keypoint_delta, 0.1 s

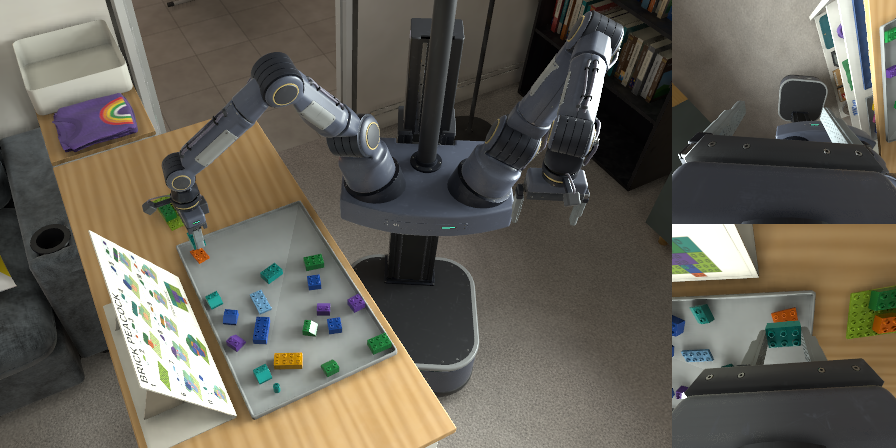R -368 1263 1083, 0 100 -1, -49 1 87, 46. L 425 1038 936, 0 100 0, -100 0 7, 110. Base. Camera 1348, -1 75 66, 100 1 0

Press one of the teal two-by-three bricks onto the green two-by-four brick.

R466503546497500510504500491 L500500500500500500500500500 B500500500
